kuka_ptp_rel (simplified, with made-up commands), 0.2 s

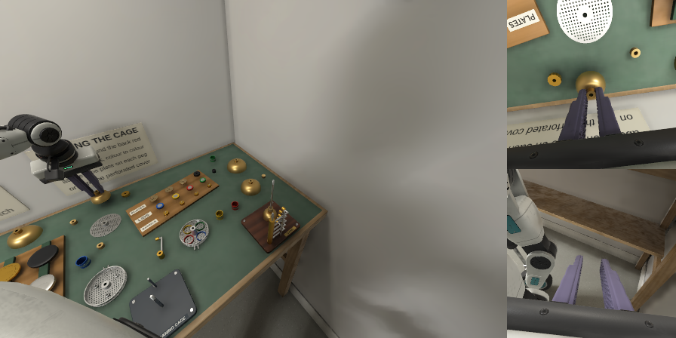R joints -12 59 -43 95 -44 41 -124, 243 -161 703, 13 88 -46, 99 -14 0, 30. L joints 99 99 -104 89 76 -75 53, 351 677 920, 13 23 -96, -86 51 0, 15. Torso joints 382. Base. Camera 150 31 1361, 72 28 -64, 36 -93 0

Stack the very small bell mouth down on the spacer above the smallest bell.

R: PTP_REL {A1 0.07, A2 -0.01, A3 -0.05, A4 0.00, A5 -0.05, A6 -0.02, A7 0.10}
L: PTP_REL {A1 1.96, A2 -0.41, A3 6.56, A4 2.53, A5 -0.15, A6 -8.92, A7 0.86}
L: GRIP(0.4)
